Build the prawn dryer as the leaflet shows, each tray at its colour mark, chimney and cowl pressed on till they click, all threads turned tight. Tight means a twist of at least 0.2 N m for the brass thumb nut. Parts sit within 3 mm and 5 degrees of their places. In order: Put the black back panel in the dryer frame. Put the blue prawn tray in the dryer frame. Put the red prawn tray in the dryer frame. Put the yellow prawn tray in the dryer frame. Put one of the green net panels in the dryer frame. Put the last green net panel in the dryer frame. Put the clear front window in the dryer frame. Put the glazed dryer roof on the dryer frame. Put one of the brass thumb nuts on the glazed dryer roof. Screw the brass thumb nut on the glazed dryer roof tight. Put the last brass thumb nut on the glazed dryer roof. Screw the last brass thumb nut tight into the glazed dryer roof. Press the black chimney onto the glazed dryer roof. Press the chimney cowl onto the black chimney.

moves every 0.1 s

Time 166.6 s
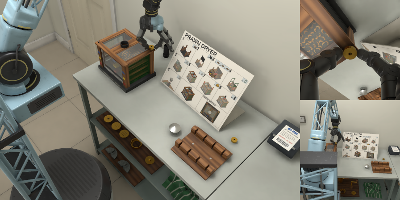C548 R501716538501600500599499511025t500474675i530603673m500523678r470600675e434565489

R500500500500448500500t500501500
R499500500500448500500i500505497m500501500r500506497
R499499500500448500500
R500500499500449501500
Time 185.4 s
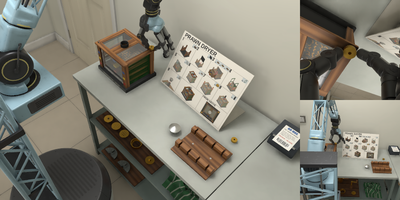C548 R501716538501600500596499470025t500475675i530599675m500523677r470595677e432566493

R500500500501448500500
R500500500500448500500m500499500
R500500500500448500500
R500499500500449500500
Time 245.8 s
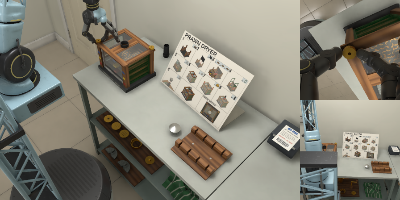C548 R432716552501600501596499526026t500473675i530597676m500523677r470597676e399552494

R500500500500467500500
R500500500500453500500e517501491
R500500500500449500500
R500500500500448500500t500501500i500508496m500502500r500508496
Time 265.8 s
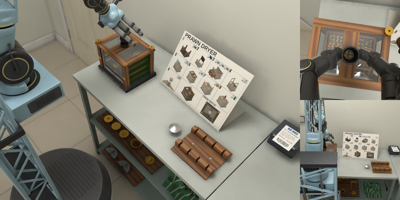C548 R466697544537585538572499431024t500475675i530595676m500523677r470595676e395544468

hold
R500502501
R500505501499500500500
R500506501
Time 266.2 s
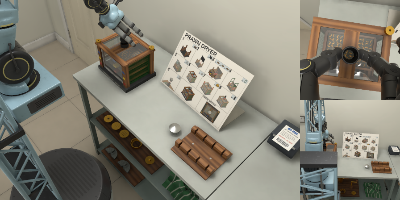C548 R466699544537585537572499431024t500475675i530595676m500523677r470595676e396544469

R500506501499500499500
R501505500
R500506501
R500506500
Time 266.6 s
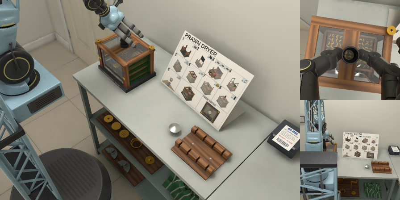C548 R466701544538585537572498431024t500475675i530595676m500523677r470595676e397545472

R500506500
R500505500e502502507
R500505500e501502506
R499505500e503502504
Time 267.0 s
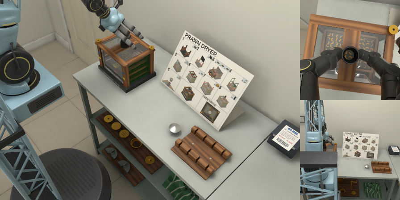C548 R466703545538585537572498431024t500475675i530595676m500523677r470595676e399546474

R500504499e504502502
R500504500e504501502
R500500500
hold
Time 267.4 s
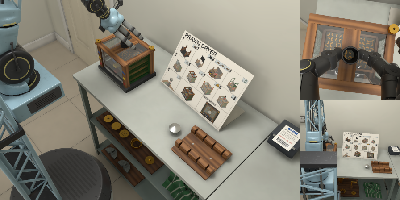C548 R466704544538585537572498431024t500476675i530595676m500523677r470595676e400546474

hold
R500500500
hold
hold
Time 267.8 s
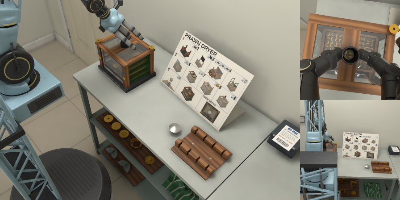C548 R466704544538585537572498431024t500476675i530595676m500523677r470595676e400546474

R500501500
R500503500
R500504500
R500505500
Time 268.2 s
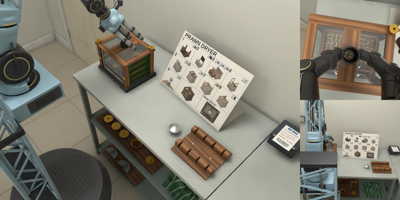C548 R466704545538585537572498431024t500476675i530595676m500523677r470595676e400546475

R500506500
hold
hold
R500507500
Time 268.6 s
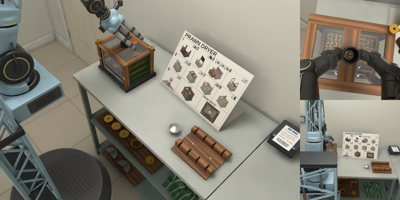C548 R466704544538585537572498431024t500476674i530595676m500523677r470595676e400546475

R500508500
hold
hold
R499504500499500501500
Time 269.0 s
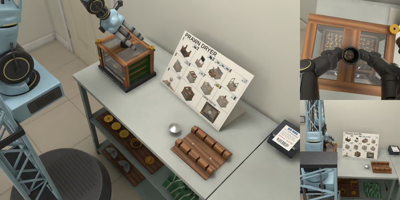C548 R466704545538585537572498431024t500476674i530595676m500523677r470595676e401546475

R499500500
R500499500
R500498500
hold
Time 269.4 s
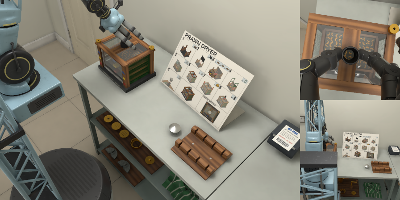C548 R466704545538585536572498431024t500476675i530595676m500523677r470595676e399546475

R500498500
hold
hold
R500500500
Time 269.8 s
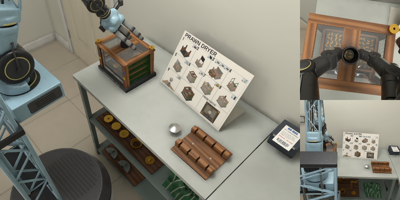C548 R466704545538585536572498431024t500476675i530595676m500523677r470595676e399546475

hold
hold
hold
Rt500515495m500476491r500499500
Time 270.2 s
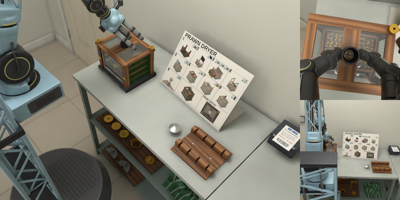C548 R466704545538585536572498431024t500476675i530595676m500523677r470595676e399546475

Rt500503499m500495499r500499500
Rt500499500m500500501r500501500
R500500500m500501500r500501500
Rt500500499
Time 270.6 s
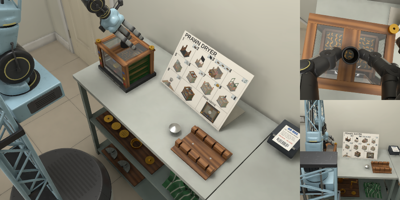C548 R466704545538585536572498431029t500473675i530595676m500525678r470596676e399546475

Rt500500499m500500499
Rt500497499m500503499
Rt500494501i500514493m500506500r500513493
Rt500492501i500517491m500507500r500519489
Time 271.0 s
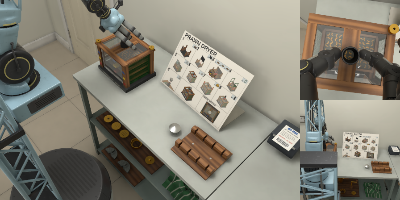C548 R466704545538585537572498431036t500470675i530601674m500529677r470601673e400546475

Rt500495501i500521487m500504501r500523486
Ri500517487r500516489
Ri500511491r500511491
Ri500508493
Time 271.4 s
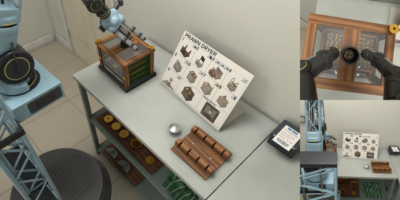C548 R466704545538585537572498431042t500467675i530620660m500532678r470621660e400546475

Ri500505496r500504497
hold
R500496499
R499488498
